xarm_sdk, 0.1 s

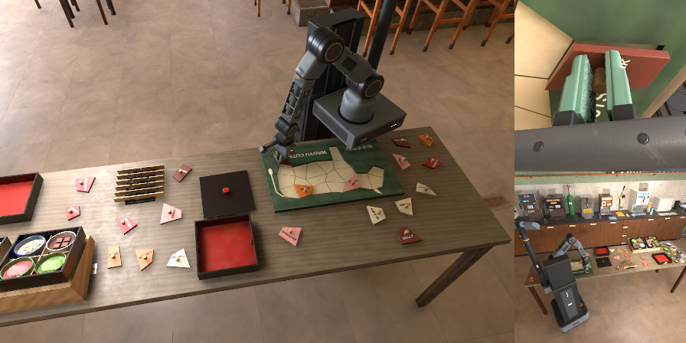R 26 -362 35, -6 -3 -100, -99 -12 6, 13. Base. Camera 843 -962 1148, -55 32 -77, 51 86 0
arm.set_servo_cartesian([26.3, -362.2, 35.0, 176.4, -1.2, -82.8])
arm.set_gripper_position(113)
base.move(0.0, 0.0, 0.0)

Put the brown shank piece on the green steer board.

arm.set_servo_cartesian([28.4, -361.0, 31.7, 176.4, -1.3, -82.9])
arm.set_gripper_position(2)
